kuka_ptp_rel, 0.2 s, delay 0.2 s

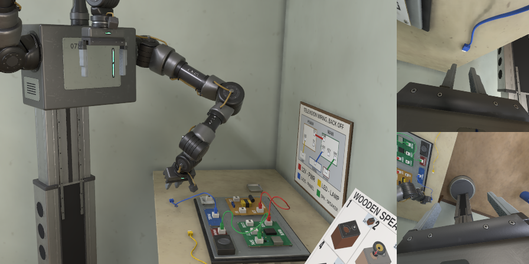R joints 151 14 -118 124 -46 42 -158, 373 -102 544, 0 0 -100, 0 -100 0, 110. L joints 65 29 -124 104 -73 7 -31, 195 300 72, -68 20 -70, -28 -96 0, 30. Torso joints 924. Base. Camera 1452 -747 640, -71 67 -21, 68 73 2

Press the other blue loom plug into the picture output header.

R: PTP_REL {A1 0.01, A2 0.13, A3 -0.06, A4 0.09, A5 -0.01, A6 -0.04, A7 -0.07}
L: PTP_REL {A1 -1.91, A2 -0.81, A3 -0.29, A4 -4.07, A5 1.32, A6 0.08, A7 -2.03}
